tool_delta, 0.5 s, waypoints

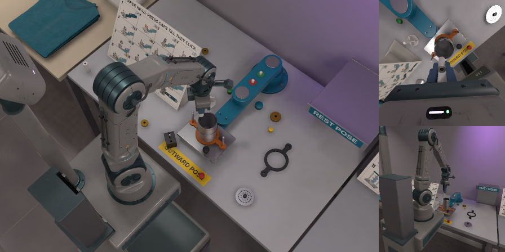R 6 1306 748, -1 100 0, 11 0 -99, 18. Base. Camera 1555, -2 89 46, 100 3 0

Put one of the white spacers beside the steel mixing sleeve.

R567562505499501517482 B500500500
